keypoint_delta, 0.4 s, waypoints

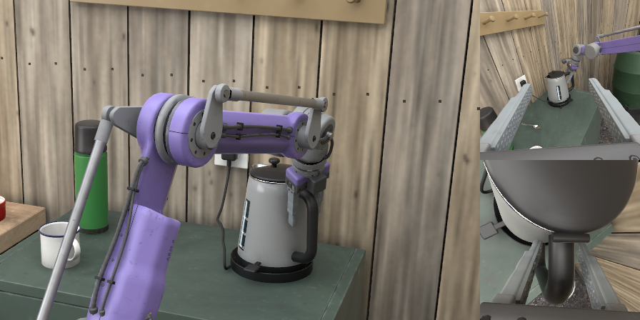R 153 588 1548, 4 90 44, 82 -28 50, 49. L -461 265 1417, 97 11 23, 23 2 -97, 80. Camera 734, 1 29 96, 100 -3 0

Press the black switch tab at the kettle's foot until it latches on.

R502417444502502495501502497 L500500500
